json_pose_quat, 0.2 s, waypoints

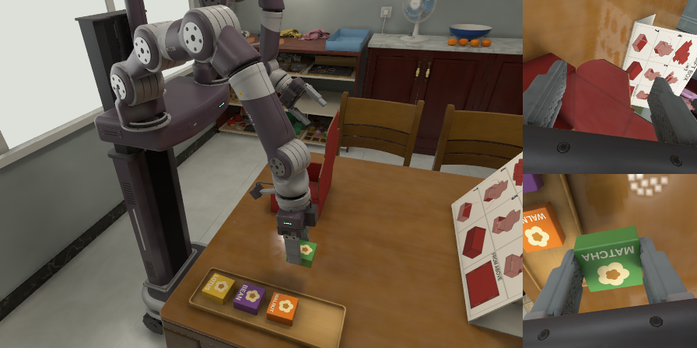R 529 -327 897, 12 0 -99, -1 100 0, 55. L 430 204 1001, 81 -16 -57, 57 -2 82, 80. Base. Camera 660 -858 1432, -32 79 -53, 93 36 -3
{"right": {"position": [0.529, -0.327, 0.897], "rotation": [0.058, -0.006, 0.998, 0.001], "gripper": 0.055}, "left": {"position": [0.430, 0.204, 1.001], "rotation": [0.372, 0.656, 0.595, 0.277], "gripper": 0.080}, "base": [0.000, 0.000, 0.000]}

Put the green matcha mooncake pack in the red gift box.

{"right": {"position": [0.499, -0.282, 0.903], "rotation": [0.050, 0.001, 0.999, 0.004], "gripper": 0.052}}
